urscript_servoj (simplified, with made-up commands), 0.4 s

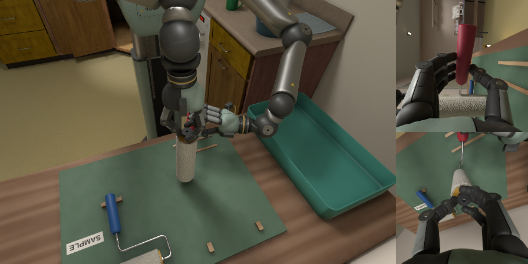R joints 116 20 -112 92 -75 22 90, 568 -90 237, 4 2 -100, 32 95 4, 21, tips 0 -16 143, 23 4 143, 0 23 148, -23 5 143. L joints 59 34 -85 79 -43 62 26, 443 -19 125, -45 -89 -4, 3 3 -100, 21, tips 0 21 144, 23 -17 146, 0 -17 146, -23 -18 146. Torso joints 785. Base. Camera 949 -224 677, -62 27 -74, 37 93 3
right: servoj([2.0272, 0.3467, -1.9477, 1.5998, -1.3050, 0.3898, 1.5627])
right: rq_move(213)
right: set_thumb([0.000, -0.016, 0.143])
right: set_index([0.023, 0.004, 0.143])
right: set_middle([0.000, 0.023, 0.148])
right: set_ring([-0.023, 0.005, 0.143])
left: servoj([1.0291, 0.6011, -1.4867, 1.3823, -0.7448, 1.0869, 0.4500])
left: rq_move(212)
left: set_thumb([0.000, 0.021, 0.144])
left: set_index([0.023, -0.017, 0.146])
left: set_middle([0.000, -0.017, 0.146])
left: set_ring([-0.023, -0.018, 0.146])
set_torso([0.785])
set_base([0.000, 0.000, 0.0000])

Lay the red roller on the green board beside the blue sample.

right: servoj([2.0510, 0.3364, -1.9854, 1.6077, -1.2698, 0.4092, 1.5901])
right: rq_move(207)
right: set_thumb([0.000, -0.017, 0.143])
right: set_index([0.023, 0.006, 0.143])
right: set_middle([0.000, 0.025, 0.147])
right: set_ring([-0.023, 0.007, 0.143])
left: servoj([1.0273, 0.6035, -1.4809, 1.3888, -0.7441, 1.0775, 0.4562])
left: rq_move(242)
left: set_thumb([0.000, -0.010, 0.127])
left: set_index([0.023, -0.001, 0.140])
left: set_middle([0.000, 0.001, 0.139])
left: set_ring([-0.023, 0.001, 0.139])
set_base([0.000, 0.000, -0.0003])
